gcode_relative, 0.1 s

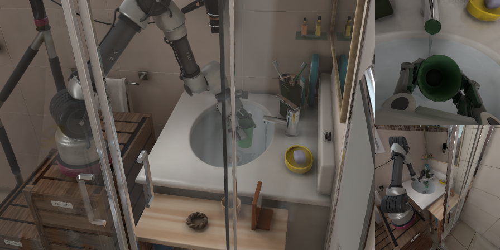R 743 247 2, 51 -16 -85, -29 -96 1, 69. Camera 925 -1038 878, -25 80 -54, 96 25 -7

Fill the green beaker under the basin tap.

G91 G1 X13.5 Y3.2 Z-1.8 A-0.3 B0.3 C1.8 S55.1
